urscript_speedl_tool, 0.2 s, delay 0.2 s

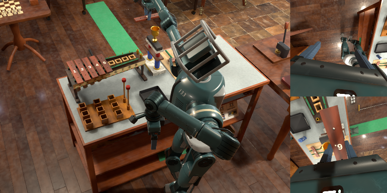R 44 1165 1916, 0 100 -1, -41 1 91, 39. L 54 1069 822, 0 100 0, -9 0 100, 110. Base. Camera 1577, 2 71 70, 100 -2 0

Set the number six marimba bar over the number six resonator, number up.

speedl(in_tool([0.148, -0.032, 0.060, -0.01, 0.00, -0.75]), a=5) # right
rq_move(255) # right
speedl(in_tool([0.000, 0.000, 0.000, 0.00, 0.00, 0.00]), a=5) # left
rq_move(0) # left
set_base([0.002, 0.000, 0.00])
